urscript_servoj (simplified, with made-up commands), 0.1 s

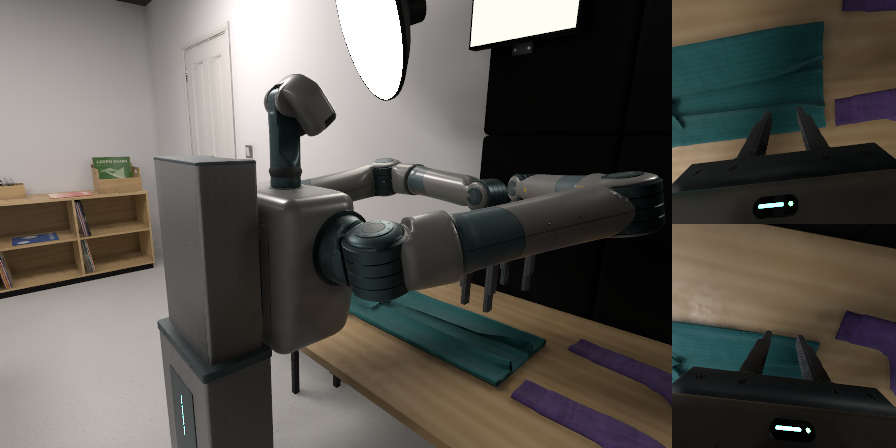R joints 105 38 -102 94 -78 86 -125, 643 -220 127, -1 0 -100, 0 -100 0, 46. L joints 102 -12 -91 90 101 -87 102, 443 -220 128, 0 0 -100, 0 -100 0, 46. Torso joints 584. Base. Camera -360 -641 512, 63 74 -22, 76 -65 0
right: servoj([1.8356, 0.6577, -1.7884, 1.6445, -1.3665, 1.5035, -2.1889])
right: rq_move(164)
left: servoj([1.7723, -0.2100, -1.5826, 1.5692, 1.7653, -1.5135, 1.7757])
left: rq_move(164)
set_torso([0.584])
set_base([0.000, 0.000, 0.0000])

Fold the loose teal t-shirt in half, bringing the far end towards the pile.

right: servoj([1.8383, 0.6690, -1.7869, 1.6581, -1.3667, 1.5013, -2.1857])
left: servoj([1.7754, -0.2176, -1.5822, 1.5687, 1.7658, -1.5149, 1.7820])
set_base([-0.016, -0.020, 0.0006])
